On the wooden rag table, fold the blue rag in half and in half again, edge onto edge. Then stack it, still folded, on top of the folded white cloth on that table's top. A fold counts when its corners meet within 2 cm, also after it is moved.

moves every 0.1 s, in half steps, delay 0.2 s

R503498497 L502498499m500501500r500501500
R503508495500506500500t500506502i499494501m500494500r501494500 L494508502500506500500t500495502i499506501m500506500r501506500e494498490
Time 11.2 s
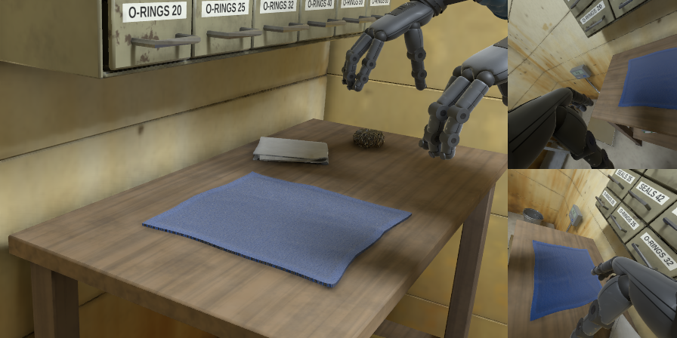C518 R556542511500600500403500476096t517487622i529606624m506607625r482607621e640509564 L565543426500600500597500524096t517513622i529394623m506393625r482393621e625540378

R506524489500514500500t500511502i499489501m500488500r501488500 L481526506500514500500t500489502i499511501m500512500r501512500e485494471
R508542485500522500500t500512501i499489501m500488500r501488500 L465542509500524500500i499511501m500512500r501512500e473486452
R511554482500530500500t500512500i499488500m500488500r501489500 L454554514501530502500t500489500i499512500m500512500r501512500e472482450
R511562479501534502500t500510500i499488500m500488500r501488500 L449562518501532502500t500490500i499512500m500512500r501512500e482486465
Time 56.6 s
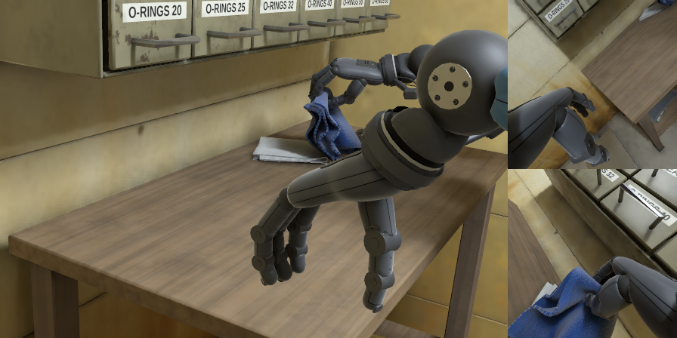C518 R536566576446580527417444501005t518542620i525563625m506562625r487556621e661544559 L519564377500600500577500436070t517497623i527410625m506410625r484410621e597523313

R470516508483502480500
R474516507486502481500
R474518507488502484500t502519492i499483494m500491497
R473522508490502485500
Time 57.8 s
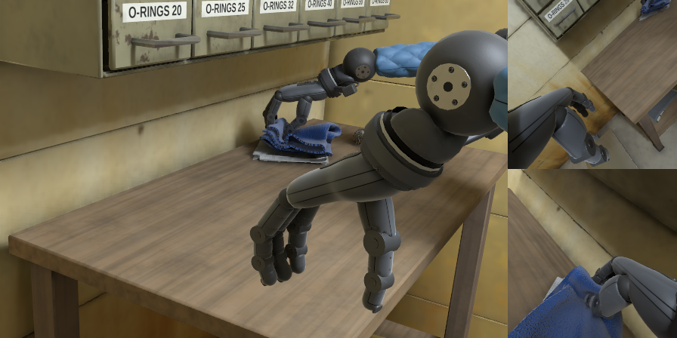C518 R517584581472596505405472516005t518540621i525562625m506561624r487556621e630532571 L518564377500600500577500436070t517497623i527410625m506410625r484410621e597523313

R502498499t502522490i499482493m500490496
Rr500499500
R502494499t502519492i499484494m500492496r500500499
R499492498t500507497i499491497m500497498r500504500
R494492500500500503500t499494501i500500499m500502499r499508500
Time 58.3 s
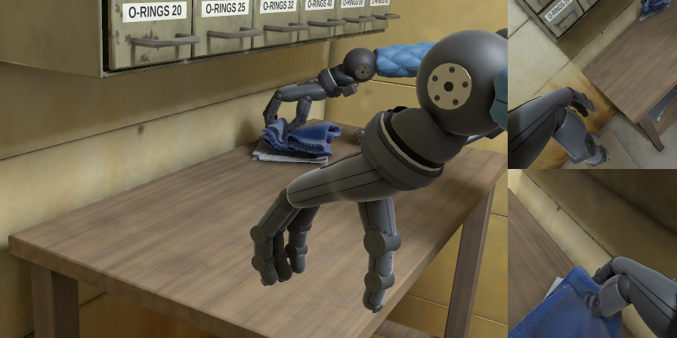C518 R517584581472596505405471516005t518540622i525562625m506561625r487555621e630532571 L519564377500600500577500436070t517497623i527410625m506410625r484410621e597523313

R492492499501500507500t499486502i501506500m500507500r499509500
R492492499502500509500t499489502i500504500m500504500r499507500
R493494501502500509500t499486501i501508500m500507500r499509500
R489492502502500509500t500488501i500504500
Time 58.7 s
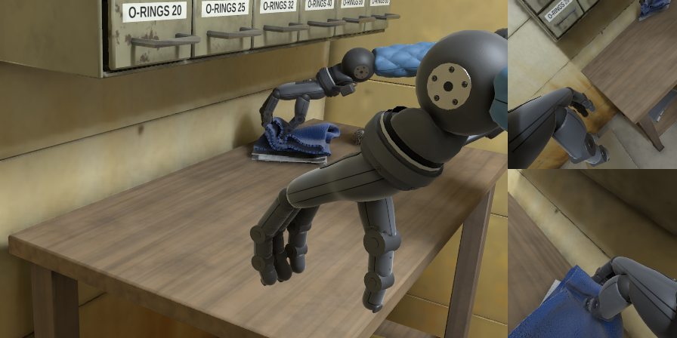C518 R515583581469595505406468516016t517532623i525565625m506565624r486563621e629532571 L518564377500600500577500436070t517497623i527410625m506410625r484410621e597523313

R484492503502500509500t500489500
R479490503502500511500i500501500
R476488503502500514500
R476480503503500516500t500497500i500503500m500503501r500503500
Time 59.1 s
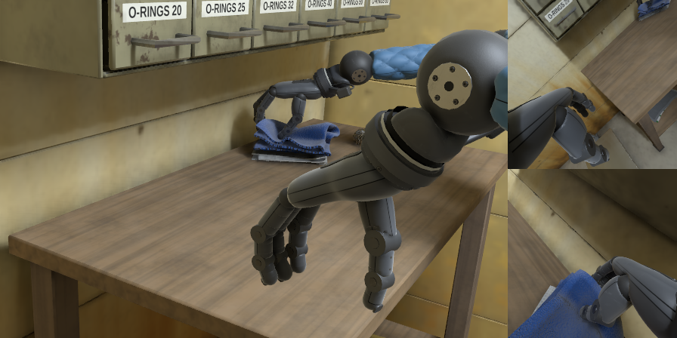C518 R512582582464593507408463515033t517520624i526570625m506570624r485570621e628533571 L519564377500600500577500436070t517497623i527410625m506410625r484410621e597523313

R479466503504500520500t500499500m500503500
R487466501504500520500
R497482500t500503500
Rt500505500
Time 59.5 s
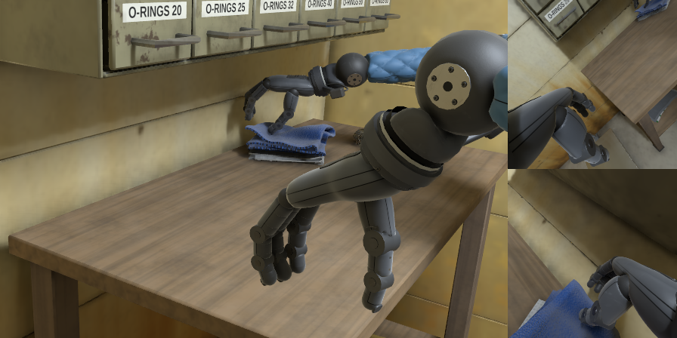C518 R505577583451587509414451514040t517515624i526572625m506572625r485573621e626536571 L518564377500600500577500436070t517497623i527410625m506410625r484410621e597523313

hold
hold
R526486499t500499500i500502500m500502500r500502500
R552478499497500500500e548498497
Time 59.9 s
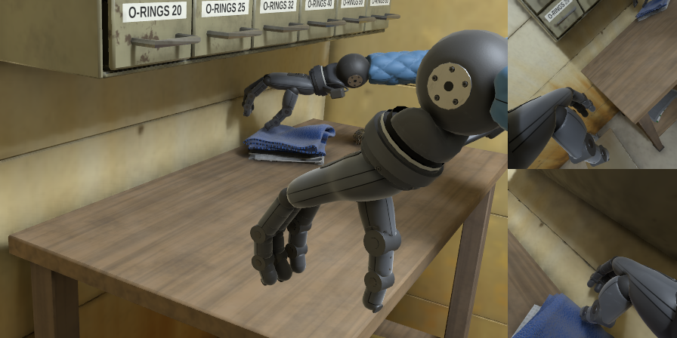C518 R505576583449586510416448514036t517520624i526573625m506573624r485573621e627537570 L519564377500600500577500436070t517497623i527410625m506410625r484410621e597523313

R578478503e570492494
R592480507499500498500e583482491
R600484511e581468490
R598488512e580454488
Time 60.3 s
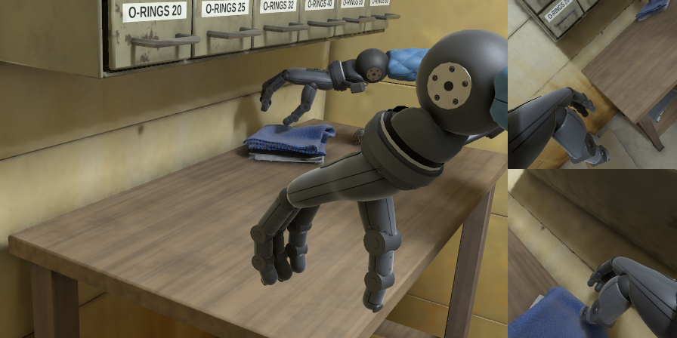C518 R517573584449586509415449515039t517519624i526574625m506575624r485575621e637537570 L519564377500600500577500436070t517497623i527410625m506410625r484410621e597523313

R594494513e572440485
R590500514500498500500e558418487
R574504515e527388492
R554502513501500502500e502394499
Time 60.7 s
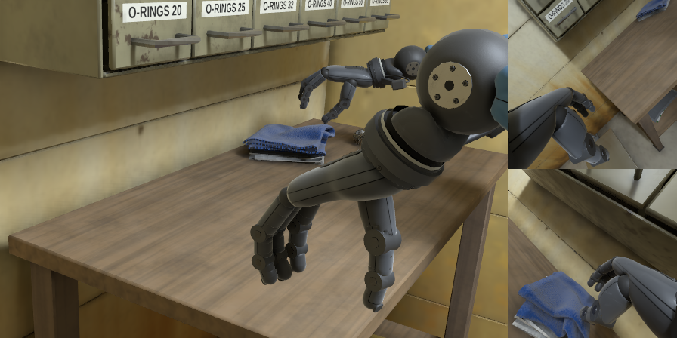C518 R538571587450586508415449515039t517519624i526574625m506575624r485575621e655527566 L519564377500600500577500436070t517497623i527410625m506410625r484410621e597523313

R546506507
R545506508498500501500
R548506509498500501500
R550506509500500503500
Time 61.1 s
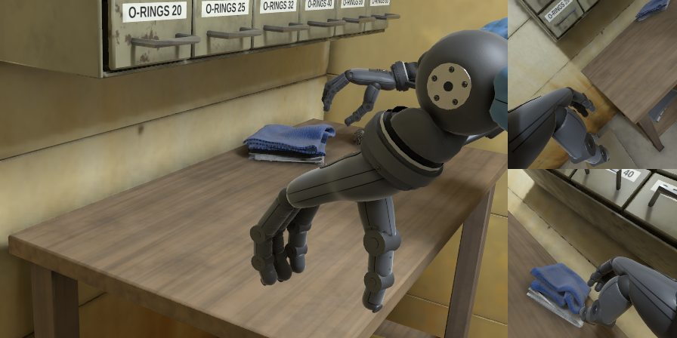C518 R550573589449586509416448514040t517519624i526574625m506575624r485575621e658507565 L518564377500600500577500436070t517497623i527410625m506410625r484410621e597523314

R542504508
R522500504
hold
hold
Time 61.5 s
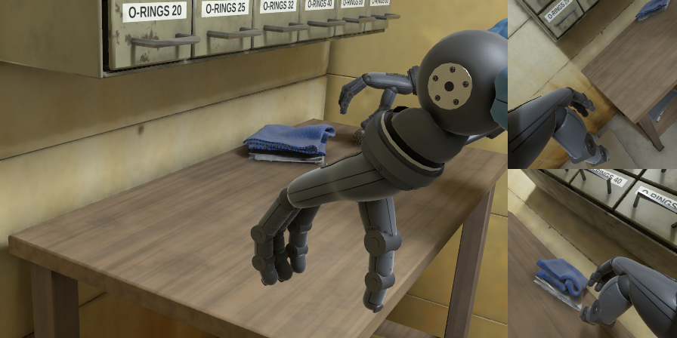C518 R559574591448585508416447514040t517519624i526574625m506575624r485575621e660500563 L519564377500600500577500436070t517497623i527410625m506410625r484410621e597523314

hold
R493510492501500507500
R484522488503500516500e511560506
R478526487504500520500
R475526487503500519500
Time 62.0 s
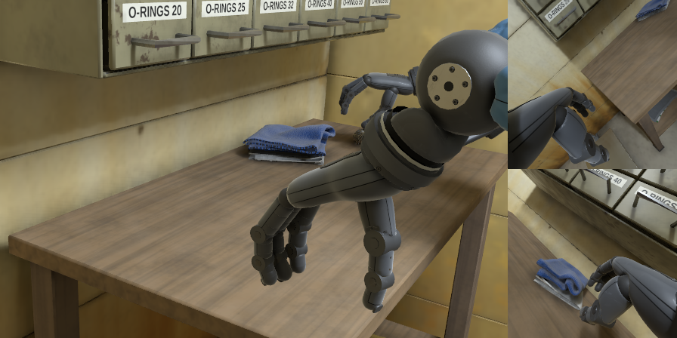C518 R558575591446584509417446514040t517519624i526574625m506575624r485575621e660502563 L519564377500600500577500436070t517497623i527410625m506410625r484410621e597523314

R472522487503500516500
R474518491503500513500
R473514497502500511500
R473510497501500510500t500503500i500497500m500498500r500497500
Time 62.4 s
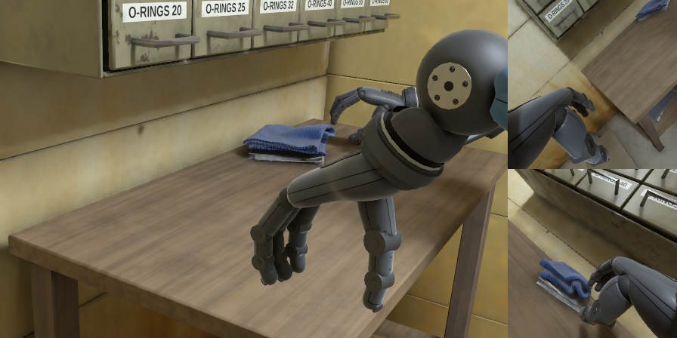C518 R553581589436576510425435513040t517519624i526574625m506575624r485575621e660516565 L519564377500600500577500436070t517497623i527410625m506410625r484410621e597523314

R480506499t500504500m500499500r501493500
R489502499t501509499i500495499m500498500
R494500500t500504500i500497500m500496500r500497500
R497500500t500505499i500496499m500498500r500497500
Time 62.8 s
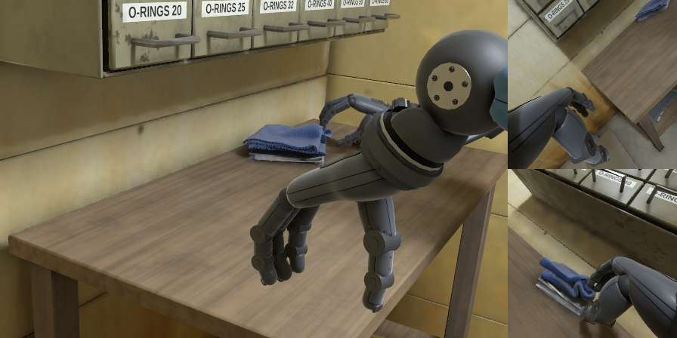C518 R546584588430571511430429512037t517520624i526573625m506574624r485574621e656523566 L518564377500600500577500436070t517497623i527410625m506410625r484410621e597523314

R497498500t501511497i499492498m500496499r500497500
R496498501t500502500i500496500m500497500r500495500
R496496501t500500501i500498501m500496500
R497496500t499498502i500499501m500497501
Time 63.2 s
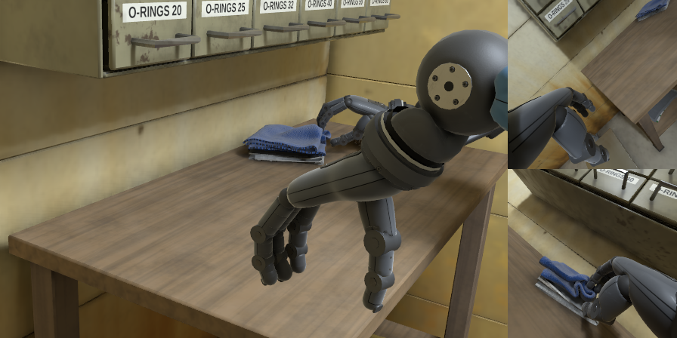C518 R544585588430571511430429512024t517528622i525567624m506571624r486567621e655524567 L519564377500600500577500436070t517497623i527410625m506410625r484410621e597523313

Rt500501501m500496500
Rt500501500m500500501r500498500
Rt501512497i499493498m500497499r500495500
R502498499t502522493i499487496m500494498
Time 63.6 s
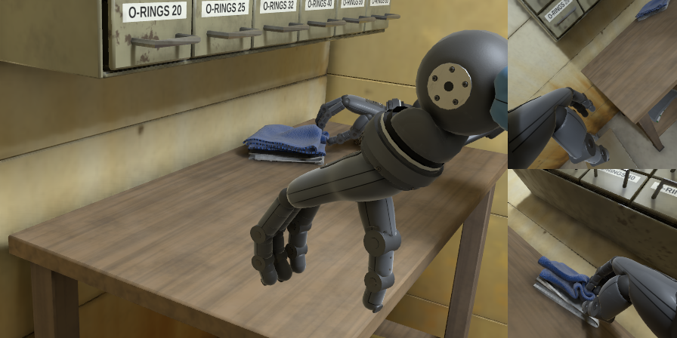C518 R543585589430571511430429512020t517529623i525564625m506567624r486564621e654524567 L519564377500600500577500436070t517497623i527410625m506410625r484410621e597523313

Rt503526490i499485495m500492497
Ri499488496m500493498r500498500
Rt502518492i499487496m500494498r500498500
Rr500498500
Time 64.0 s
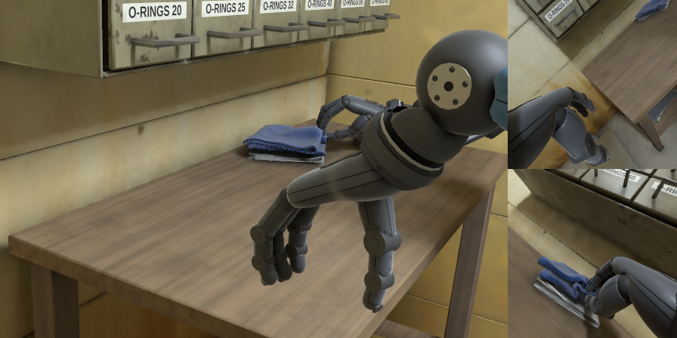C518 R543585589430571511430429512002t518541621i525558623m506561623r486559621e654524567 L519564377500600500577500436070t517497623i527410625m506410625r484410621e597523313

Rt502519492i499486495m500494498r500498500
Ri499486495m500493498r500497500
Rt503520491
R503498500i499485495
R502496511t503521490i499485494m500493497r500499500
R500494524r500499500
R500494530i499485494m500492497
R501496531
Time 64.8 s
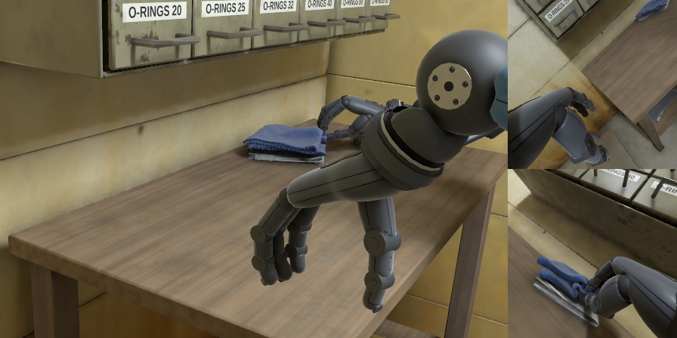C518 R543585590430571511430429512002t518540621i524557624m506560624r487555621e654524567 L519564377500600500577500436070t517497623i527410625m506410625r484410621e597523314

R501500531t503522490r500499500
R501500528
R500500516i499484494
hold
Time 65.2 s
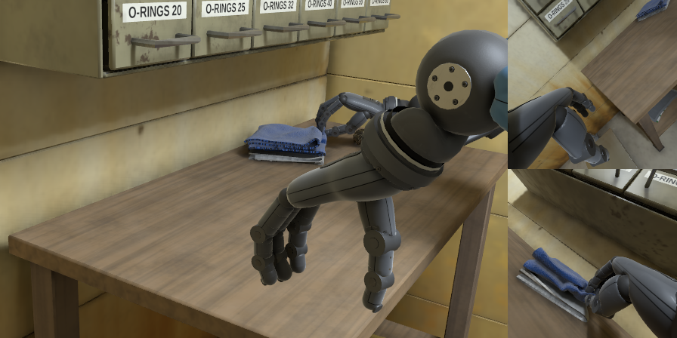C518 R543585596430571511430429512002t517540622i524557624m506559624r487554621e649521569 L519564377500600500577500436070t517497623i527410625m506410625r484410621e597523314

hold
Rt503523490m500492497r500499500
hold
R503496500t503522491i499485494
R504494499t501512495i499492496m500496498r500503500
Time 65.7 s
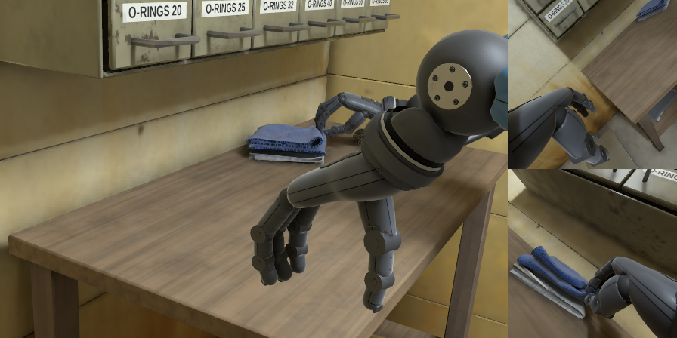C518 R543585599430571511430429512001t517540622i524557625m506559624r487553621e648521570 L519564377500600500577500436070t517497623i527410625m506410625r484410621e597523313

Rt500499500i500501499m500501500r499507500
R506494498t499488501i501509500m500507500r499510500
R509494498t499491502i500505500m500502500
R511494498t499485502i501510501m500507500r499508500
R516492497t500494500i500504500m500502500
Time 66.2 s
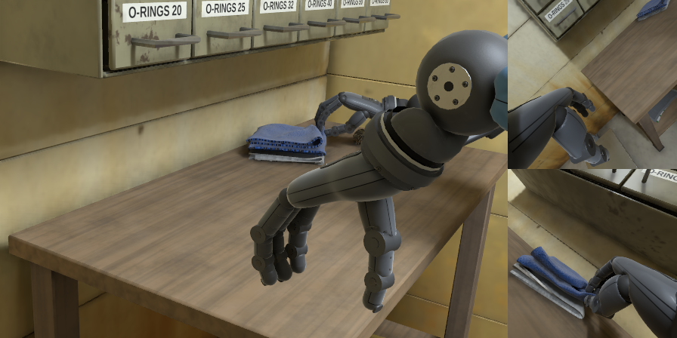C518 R543585599430571511430429512007t517537622i525559624m506562625r486558621e648521569 L519564377500600500577500436070t517497623i527410625m506410625r484410621e597523313

R522490494t500492500i501507500m500507500r499509500
R526488493500500497500i500505500m500506500
R523480493499500493500m500505500
R520476493498500491500
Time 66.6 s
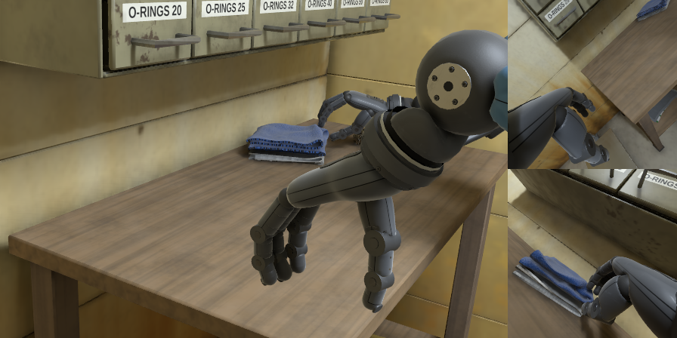C518 R546584598430571511430429512026t517525624i525568625m506567625r486567621e651519569 L519564377500600500577500436070t517497623i527410625m506410625r484410621e597523313

R517474493499500490500
R516478494498500491500
R509488495499500496500
hold
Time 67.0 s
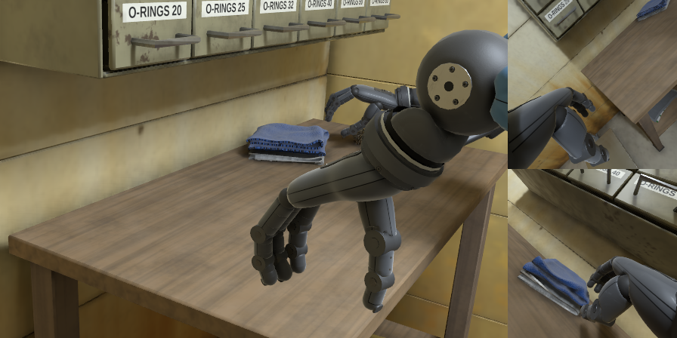C518 R551580597435575511426434512033t516522624i526572625m506572625r485572621e655513567 L519564377500600500577500436070t517497623i527410625m506410625r484410621e597523313

hold
R502496499
R494492500499500498500t500506500i500495500m500495500r500495500
R476482503499500496500
